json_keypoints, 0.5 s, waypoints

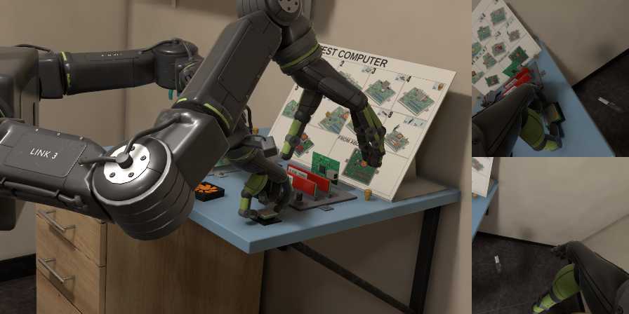R 538 -242 993, 0 0 -100, 100 0 0, 96, tips 15 -12 123, 21 106 124, 4 106 125, -13 107 122, -28 104 102. L 515 38 785, -1 0 -100, -86 -52 0, 25, tips 17 -19 106, 17 -74 107, 6 -44 74, -10 -40 66, -22 -39 59. Base. Camera 271 -1140 1253, 15 95 -28, 99 -13 7
{"right": {"points": [538.7, -242.5, 1113.2, 480.4, -242.4, 993.3, 596.4, -242.4, 993.0], "thumb": [14.9, -12.0, 123.1], "index": [21.1, 105.6, 124.2], "middle": [3.9, 106.3, 125.3], "ring": [-12.6, 106.7, 121.6], "little": [-28.2, 104.4, 102.2]}, "left": {"points": [515.7, 38.1, 904.8, 495.6, 26.7, 784.9, 534.2, 50.1, 784.7], "thumb": [16.7, -18.8, 106.5], "index": [16.8, -74.2, 107.4], "middle": [6.3, -43.6, 74.1], "ring": [-9.6, -39.9, 65.6], "little": [-21.5, -38.7, 59.3]}, "base": [0.0, 0.0, 0.000]}

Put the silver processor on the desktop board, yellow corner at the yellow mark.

{"right": {"points": [538.7, -242.1, 1113.4, 480.4, -242.1, 993.5, 596.4, -242.1, 993.3]}, "left": {"points": [516.2, 37.9, 904.3, 498.6, 27.6, 784.4, 532.4, 48.4, 784.3], "thumb": [16.6, -22.1, 105.7], "index": [17.8, -68.4, 106.7], "middle": [6.3, -43.6, 72.1], "ring": [-9.7, -39.9, 65.3], "little": [-21.3, -38.9, 58.2]}, "base": [-0.2, 0.2, 0.000]}
